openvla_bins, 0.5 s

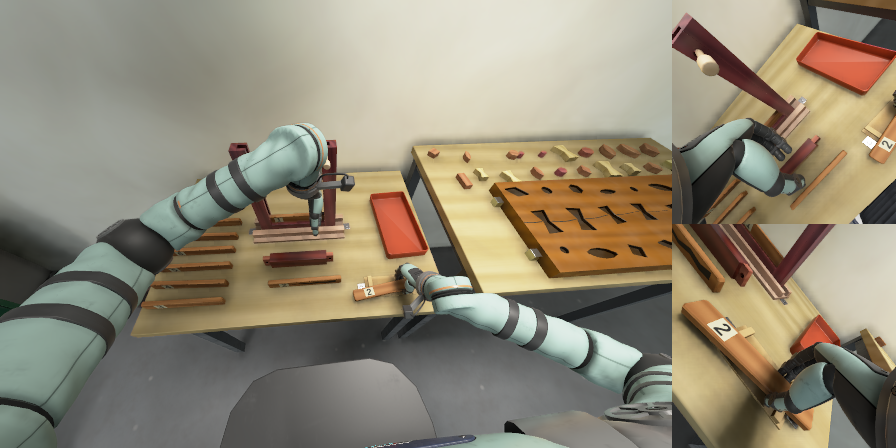R 186 170 625, -2 60 80, -22 -78 58, 25, tips 13 23 106, 18 61 107, 4 60 107. L -45 5 505, 2 90 44, 4 44 -90, 30, tips 13 -18 105, 18 -60 105, 3 -60 106. Base. Camera 1344, 1 -60 -80

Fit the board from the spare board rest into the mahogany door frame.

122 101 95 139 126 129 31 128 128 128 128 128 128 128 128 128 128 128 128 128 128 128 95 128 128 128 128 128 128 128 128 128 128 128 128
